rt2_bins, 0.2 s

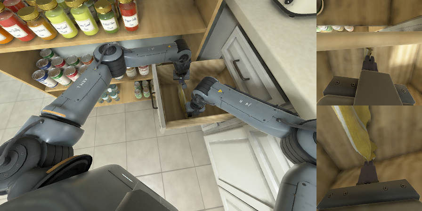R 471 -42 542, -11 -5 -99, 55 -84 -1, 2. L 647 114 568, 26 -7 -96, 45 -87 18, 2. Base. Head 31 69. Camera 207 29 1184, 31 19 -93, 52 -85 0

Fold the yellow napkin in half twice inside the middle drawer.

0 127 129 127 128 128 128 255 127 129 127 128 128 128 255 128 128 128 128 128
